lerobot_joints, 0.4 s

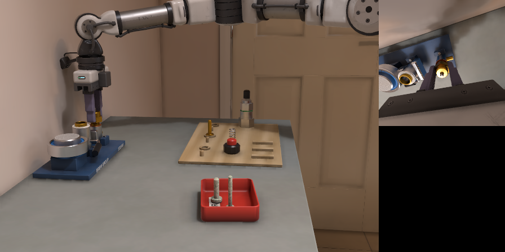R joints 32 93 -101 59 -82 82 -150, 901 -33 90, 0 0 -100, -6 -100 0, 31. Torso joints 664. Base. Camera 474 1038 360, 16 -95 -26, -99 -16 -2
{"j1.pos": 31.9, "j2.pos": 92.8, "j3.pos": -100.5, "j4.pos": 58.8, "j5.pos": -82.0, "j6.pos": 82.2, "j7.pos": -150.5, "grip.pos": 28, "t1.pos": 664.3, "forward.pos": 0.0, "left.pos": 0.0, "turn_left.pos": 0.0}

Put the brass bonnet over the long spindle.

{"j1.pos": 31.6, "j2.pos": 92.4, "j3.pos": -101.1, "j4.pos": 58.3, "j5.pos": -82.1, "j6.pos": 81.5, "j7.pos": -139.9, "grip.pos": 0, "t1.pos": 664.3, "forward.pos": 0.0, "left.pos": 0.0, "turn_left.pos": 0.0}
